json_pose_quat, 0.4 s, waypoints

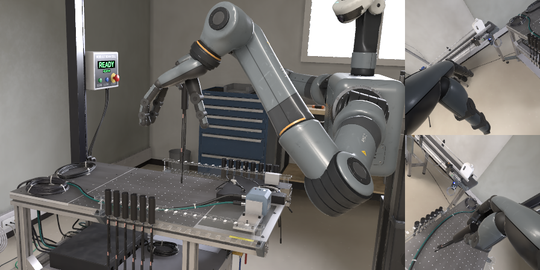R 606 -209 425, 2 3 -100, 99 10 2, 17, tips 17 29 123, 25 63 125, 6 62 124, -14 43 56. L 462 393 414, 0 0 -100, -100 0 0, 96, tips 17 13 122, 29 -106 123, 6 -107 125, -18 -107 121. Base. Camera 224 1211 570, 21 -95 -21, -97 -22 3
{"right": {"position": [0.606, -0.209, 0.425], "rotation": [0.003, -0.670, -0.742, -0.016], "gripper": 0.017, "thumb": [0.017, 0.029, 0.123], "index": [0.025, 0.063, 0.125], "middle": [0.006, 0.062, 0.124], "ring": [-0.014, 0.043, 0.056]}, "left": {"position": [0.462, 0.393, 0.414], "rotation": [0.001, 0.707, -0.707, 0.000], "gripper": 0.096, "thumb": [0.017, 0.013, 0.122], "index": [0.029, -0.106, 0.123], "middle": [0.006, -0.107, 0.125], "ring": [-0.018, -0.107, 0.121]}, "base": [0.000, 0.000, 0.000]}

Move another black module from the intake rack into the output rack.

{"right": {"position": [0.585, -0.357, 0.425], "rotation": [0.005, -0.790, -0.613, -0.014], "gripper": 0.002, "thumb": [0.020, 0.053, 0.114], "index": [0.024, 0.049, 0.120], "middle": [0.006, 0.051, 0.119], "ring": [-0.013, 0.042, 0.056]}, "left": {"rotation": [0.000, 0.707, -0.707, 0.000]}}
